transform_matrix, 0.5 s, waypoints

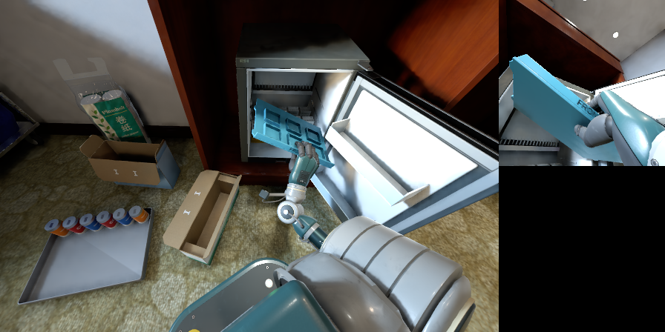R 391 -407 393, 82 -57 -3, -17 -30 94, 0, tips 14 37 123, 19 52 124, 4 52 122, -12 53 122, -27 53 109. Base. Head -32 52. Camera 114 -42 830, 52 -32 -79, -53 -85 0
matrix: 0.548 -0.171 0.819 0.391 0.762 -0.300 -0.573 -0.407 0.344 0.938 -0.034 0.393; gripper: 0.000; thumb: 0.014 0.037 0.123; index: 0.019 0.052 0.124; middle: 0.004 0.052 0.122; ring: -0.012 0.053 0.122; little: -0.027 0.053 0.109
base: 0.000 0.000 0.000
head: -0.558 0.907

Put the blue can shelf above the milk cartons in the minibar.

matrix: 0.545 -0.178 0.819 0.481 0.764 -0.297 -0.573 -0.469 0.345 0.938 -0.026 0.399; thumb: 0.020 0.070 0.106; index: 0.020 0.033 0.114; middle: 0.004 0.051 0.122; little: -0.026 0.052 0.108
head: -0.556 0.906
